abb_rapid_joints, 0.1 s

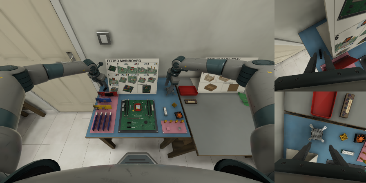R joints 80 38 -103 83 -94 68 -47, 666 -256 74, 0 5 -100, -100 -6 0, 79. L joints 78 41 -102 80 -102 57 -156, 717 294 57, 20 -7 -98, -35 -94 0, 29. Torso joints 804. Base. Head 0 52. Camera 132 0 722, 61 0 -79, 0 -100 0
T_ROB_R: MoveAbsJ [80.4,37.7,-103.2,82.8,-93.6,68.1,-47.0], vmax, fine, tool0;
T_ROB_R: g_MoveTo 78.7;
T_ROB_L: MoveAbsJ [77.6,40.7,-102.2,80.2,-102.0,57.2,-156.0], vmax, fine, tool0;
T_ROB_L: g_MoveTo 29.5;
Set_torso [804.4];
Set_base [0.0,0.0,0.0];
Set_head [-0.1,51.9];

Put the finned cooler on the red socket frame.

T_ROB_R: MoveAbsJ [80.3,37.5,-103.5,76.8,-93.4,68.8,-52.9], vmax, fine, tool0;
